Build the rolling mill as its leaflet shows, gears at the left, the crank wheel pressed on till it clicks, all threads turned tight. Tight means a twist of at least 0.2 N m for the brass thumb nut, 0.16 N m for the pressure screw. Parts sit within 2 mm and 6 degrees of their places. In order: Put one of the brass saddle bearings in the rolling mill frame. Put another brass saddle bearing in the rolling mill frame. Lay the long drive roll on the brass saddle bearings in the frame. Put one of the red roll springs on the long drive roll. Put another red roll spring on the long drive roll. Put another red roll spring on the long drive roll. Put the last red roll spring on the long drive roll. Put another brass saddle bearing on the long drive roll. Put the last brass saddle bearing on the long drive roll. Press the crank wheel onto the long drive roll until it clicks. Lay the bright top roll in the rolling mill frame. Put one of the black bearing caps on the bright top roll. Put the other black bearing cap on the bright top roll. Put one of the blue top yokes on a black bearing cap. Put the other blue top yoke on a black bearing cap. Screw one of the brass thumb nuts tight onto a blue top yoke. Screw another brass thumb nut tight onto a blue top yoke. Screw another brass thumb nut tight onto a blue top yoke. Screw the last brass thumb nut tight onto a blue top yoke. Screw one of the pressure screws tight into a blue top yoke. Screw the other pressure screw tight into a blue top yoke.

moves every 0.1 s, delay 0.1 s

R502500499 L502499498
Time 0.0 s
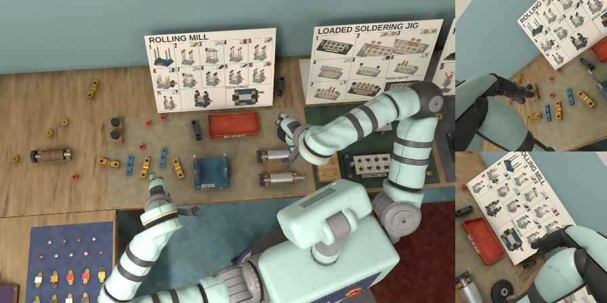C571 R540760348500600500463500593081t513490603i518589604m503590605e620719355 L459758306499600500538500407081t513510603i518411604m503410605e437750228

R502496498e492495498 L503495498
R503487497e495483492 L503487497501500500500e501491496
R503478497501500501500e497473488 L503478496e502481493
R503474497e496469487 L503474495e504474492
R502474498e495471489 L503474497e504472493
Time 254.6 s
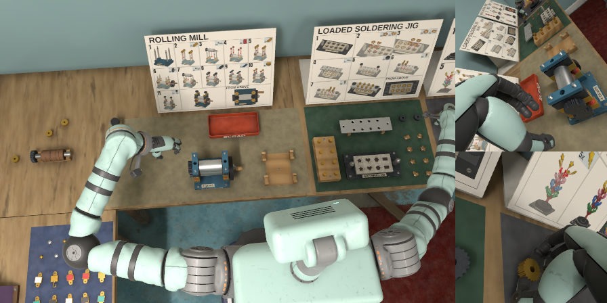C571 R693839397500600500558500581010t514523591i516554592m505537556e654794309 L456786344501600500409500458034t513484605i518437605m503437606e409759271

Rm500501498
hold
hold
R497485498500498500500
R492473497500496500500
R481468494500492500500
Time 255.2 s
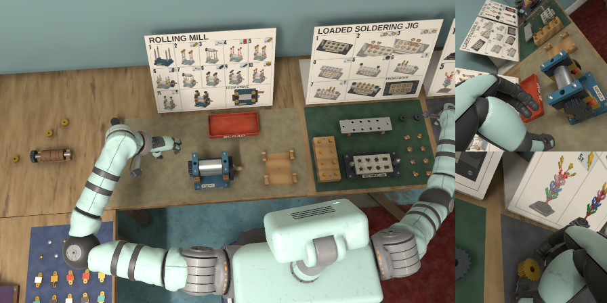C571 R692837397500600500557500582011t514523591i516554592m505538553e655794308 L456786345501600500409500458034t513484605i518437605m503437606e409759271

R470467492500488501500
R463467491500485501500
R460468491500483501500
R458477490500481501500
R457486489499481501500
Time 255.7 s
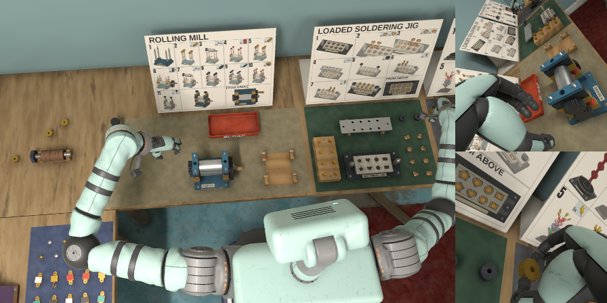C571 R676820394500600501537499593011t514523591i516554592m505538553e658795301 L456786344501600500409500458034t513484605i518437605m503437606e409759271

R456491489499481501500
R456494489500480501500
R456494489500480501500
R456494489499481501500
R455494490499481501500e496504502
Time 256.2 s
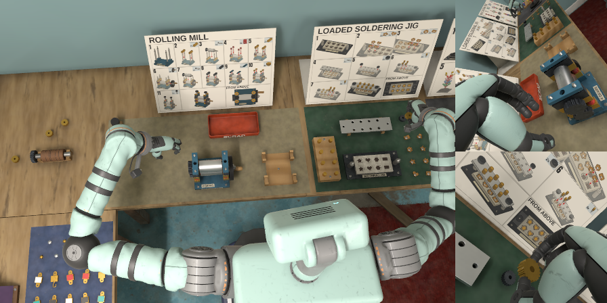C571 R652815388501600501502499600011t514523591i516554592m505538553e659798296 L456786344501600500409500458034t513484605i518437605m503437606e409759271

R455494490500481501500e495505504
R456494490500481501500e495503505
R456494489499481501500e495501507
R456493489499480501500e494501509
R456494489500480501500
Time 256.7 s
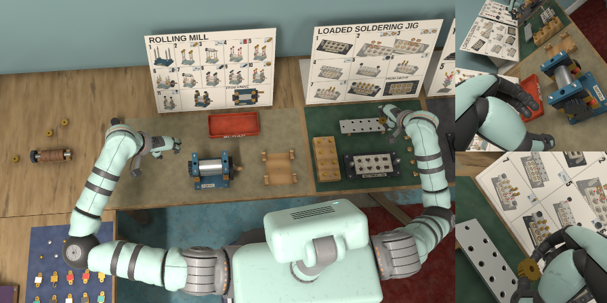C571 R628813382500600500467500594011t515523591i516554592m505538553e657800297 L455786345501600500409500458034t513484605i518437605m503437606e409759271

R455493490500481501500
R455493490500481501500
R456494489500481501500e488502516
R456494489499481501500e486503518
R456494489499481501500e485500520
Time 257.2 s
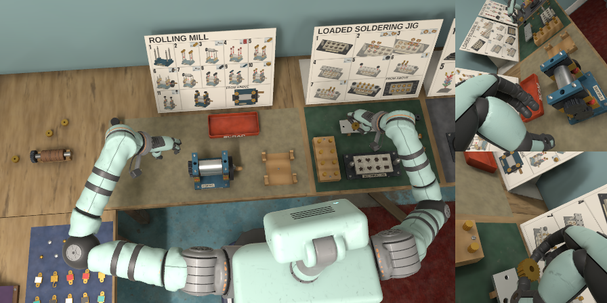C571 R604810376500600500436500577011t515523591i516554592m505538553e652800304 L455786344501600500409500458034t513484605i518437605m503437606e409759271

R456493489500480501500e484499520
R456493490500480501500e482499521
R456494490500481501500e479500522
R456494489500481501500e477499522
R456494489500481501500e475498522
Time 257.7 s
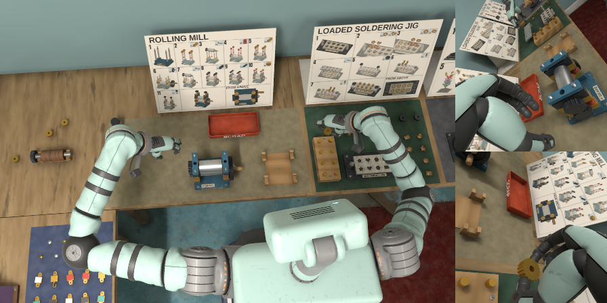C571 R580808371500600500413500549011t515523591i516554592m505538553e643800315 L455786344501600500409500458034t513484605i518437605m503437606e409759271

R456493489500481501500e472497522
R457493489500481500500e470497521
R457493489500481500500
R457494489500482501500
R457494489500482501500
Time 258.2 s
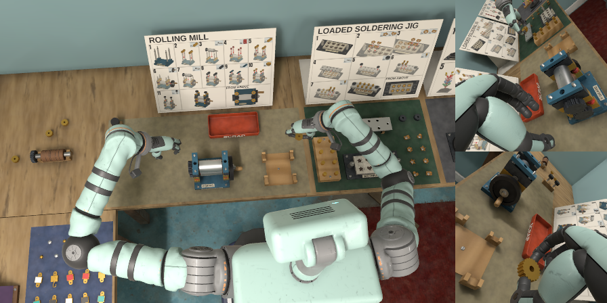C571 R555805365501600500401501514011t515523591i516554592m505538553e628797326 L455786344501600500409500458034t513484605i518437605m503437606e409759271

R458493489500481501500e462494516
R458493490500481501500e460494514
R457494489500482501500e460492512
R458494489500482501500e459490510
R458493489501482501500e457488508
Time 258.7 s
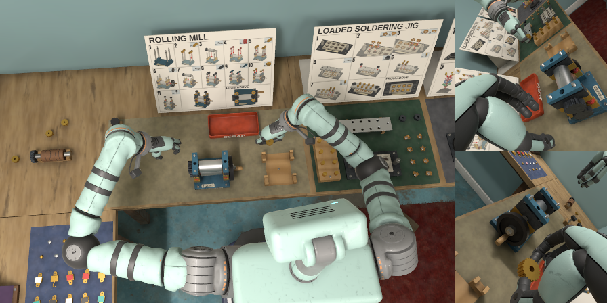C571 R531803359500600499402500478011t515523591i516554592m505538553e608793335 L455786344501600500409500458034t513484605i518437605m503437606e409759271

R458493489501482500500e460481509
R458494489500482500500e465472511
R459494490500482501500e464470508
R462494491501483501500
R470498492501487501500
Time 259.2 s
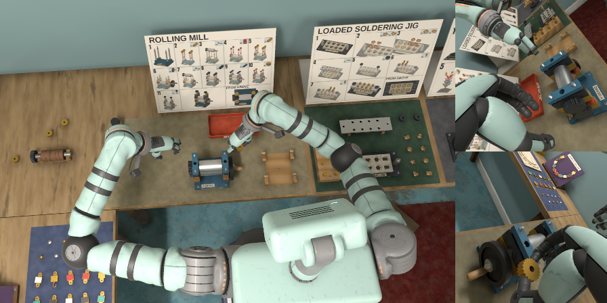C571 R507800354501600499416500445011t515523591i516554592m505538553e586781340 L455786344501600500409500458034t513484605i518437605m503437606e409759271

R480502493500491501500
R491501496
hold
R502498500501500501500
hold
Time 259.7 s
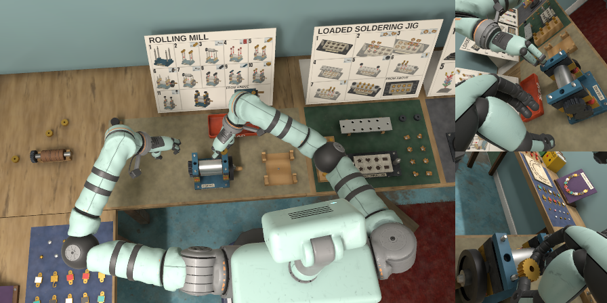C571 R497801351501600499425500434011t515523591i516554592m505538553e575776338 L455786344501600500409501458034t513484605i518437605m503437606e409759271

R501498499
hold
hold
hold
R502498499
hold
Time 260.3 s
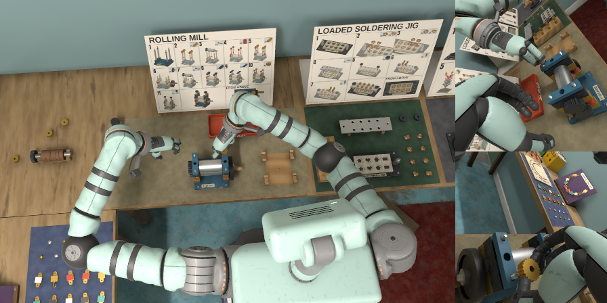C571 R497801351500600500425500434011t515523591i516554592m505538553e575776338 L455786344501600500409501458034t513484605i518437605m503437606e409759271

hold
hold
R502502499t502511495i502486493
R503505499t502512495
R503505499
R502503499i501486492
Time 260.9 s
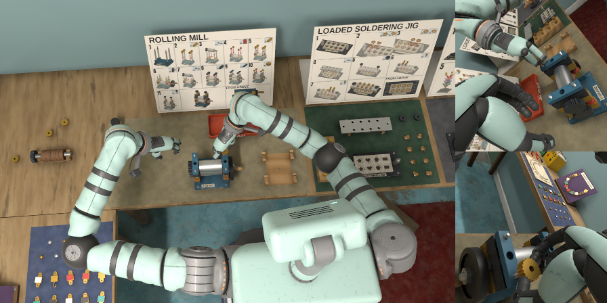C571 R497802352500600500425500434010t515523591i517553592m505538553e575777338 L455786344501600500409501458034t513484605i518437605m503437606e409759271

R501502499500501500500
R501502499
hold
hold
hold
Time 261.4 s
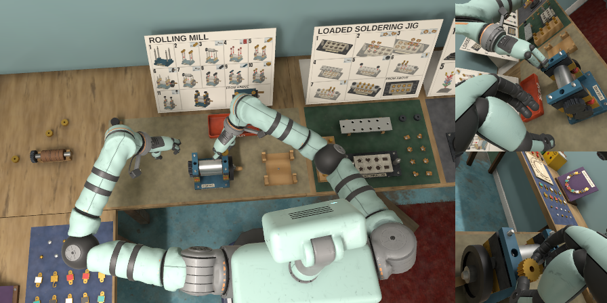C571 R497804352500600500425500434010t516523591i515553591m505538553e575779337 L455786344501600500409501458034t513484605i518437605m503437606e409759271

R502499499500523500500t501519491i504481489
R502499500501547500500t502521488i505479486e533514505
R502498500501554500500t502523487i505478486e537503509
R502499500500554501500e528494509
R502499499500554501500
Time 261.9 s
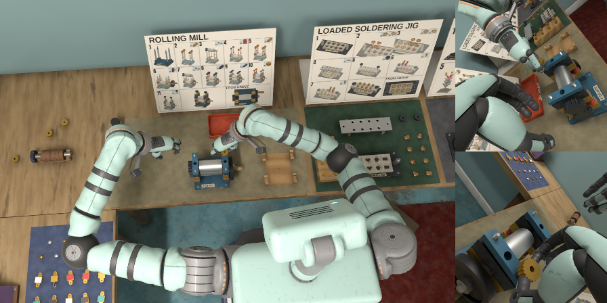C571 R497805352501600501401501484010t515523591i515553591m505538553e587782340 L455786344501600500409501458034t513484605i518437605m503437606e409759271

R501499499500551501500t501518492i503483491
R500499499500532501500t500506498i501493498
Rt500499500i499500500
Ri499501499
R500499500500500500500t501498499i500501499
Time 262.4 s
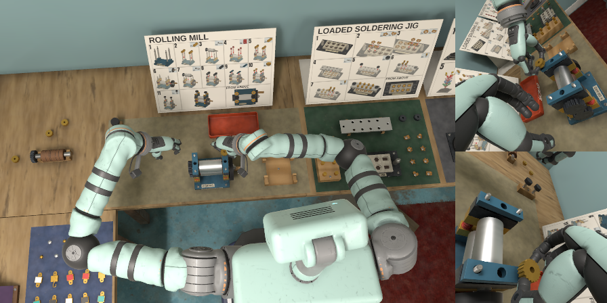C571 R498804352500600500414500551011t514522592i515554592m505538553e590779341 L455786344501600500409501458034t513484605i518437605m503437606e409759271

Rt501498499i500502499
Rt501497500i500502500
R501499499t501498499
hold
R506498498
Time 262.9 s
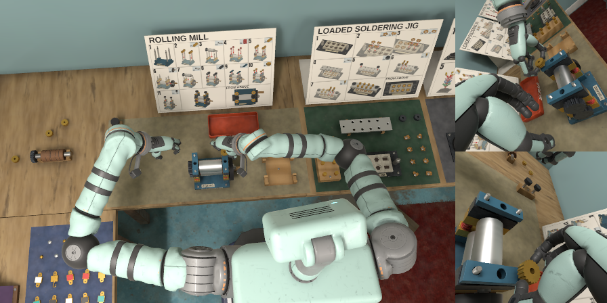C571 R497805352499600500414500551016t515518591i515556591m505538553e590779341 L455786344501600500409501458034t513484605i518437605m503437606e409759271

R511498497
R517498500t499502500i499502500m500499503
R519498505
R501499511i500496499
R480499514i501496499
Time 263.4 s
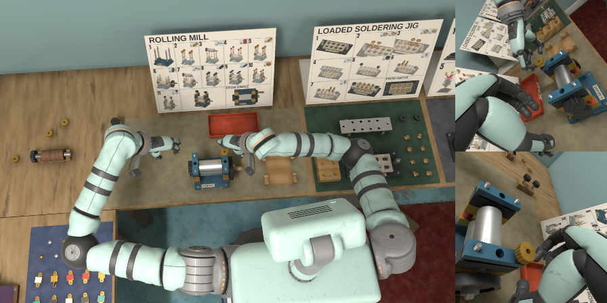C571 R503804354499600500414500551016t514520590i514560592m505537555e596780342 L455786345501600500409501458034t513484605i518437605m503437606e409759271

R480498501i500499500m500500503
R488498485m500500505
R487499480
R483499479t507501501
R497500476t510503500
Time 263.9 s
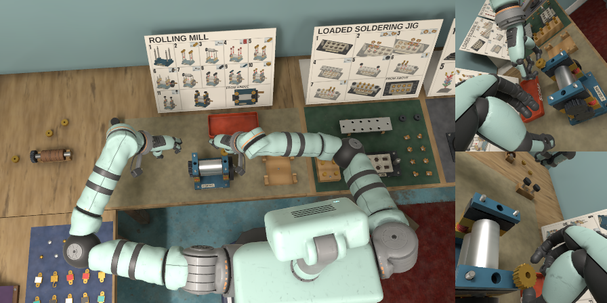C571 R496804352500600499414500551018t505517591i514558591m505537560e588778341 L456786345500600500409500459034t513484605i518437605m503437606e409759271

R515500480t510505498
R518500498t503502499m500500501e517506500
R514499515t500500499e510503500
R517498518m500500501
R520499517t498499500
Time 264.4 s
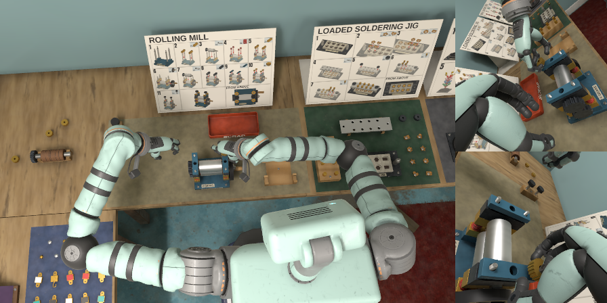C571 R500804349499600500414500550017t516521590i514564593m505537561e592780341 L455786344501600500409501458034t513484605i518437605m503437606e409759271

R502499517i500492498
R481498515i501493498
R479498500i500499499
R487498484i500501500
R487499480
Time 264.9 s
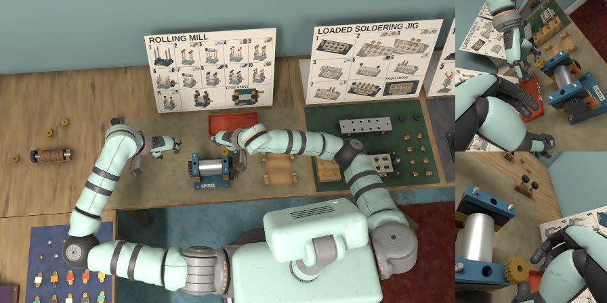C571 R497804355500600500414500551016t510519590i514558591m505537562e589779341 L455786345501600500409501458034t513484605i518437605m503437606e409759271

R484499480t507502500
R498499478t510504499
R516500481t507505497
R519499498t501501499
R515498514t499500500m500500501
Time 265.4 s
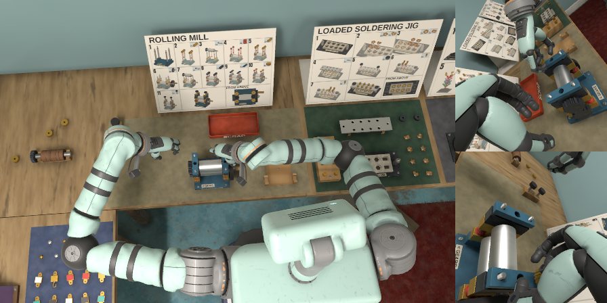C571 R498805346500600500414500551015t516521590i514559591m505537562e590780341 L454787344501600500409501458034t513484605i518437605m503437606e409759270

R517498517
R520499519i499497500
R502500519t499499500i500491499
R482499516i500492498
R480498500t499500500i500498499
